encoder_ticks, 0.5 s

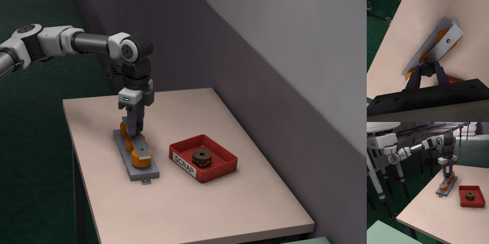R joints -49 99 76 103 78 101 165, 722 -31 91, 1 -1 -100, 66 75 0, 33. Torso joints 541. Camera 330 -1386 882, 32 82 -48, 94 -33 5
1489,3178,2915,3224,2932,3192,3921,33,541

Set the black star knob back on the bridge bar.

1487,3177,2915,3226,2933,3193,3928,48,541
